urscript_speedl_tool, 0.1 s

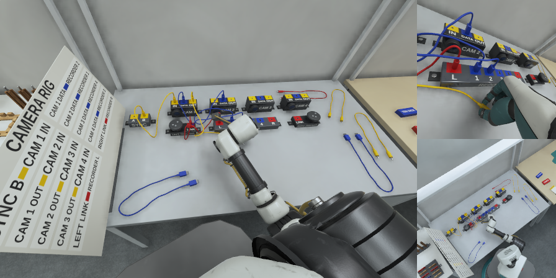R 141 607 460, -7 100 4, 49 0 87, 1, tips 15 35 125, 16 59 127, 6 43 74, -10 40 66, -22 39 60. Base. Head -29 50. Camera 1403, 2 80 60, 100 -3 0

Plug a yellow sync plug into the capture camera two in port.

speedl(in_tool([0.000, 0.000, 0.000, 0.00, 0.00, 0.00]), a=5)
rq_move(255)
set_thumb([0.000, 0.034, -0.007])
set_index([0.010, -0.035, -0.015])
set_middle([0.000, 0.000, -0.020])
set_ring([0.001, 0.008, -0.013])
set_little([0.005, 0.000, -0.014])
set_base([0.000, 0.000, 0.00])
set_head([0.00, 0.00])
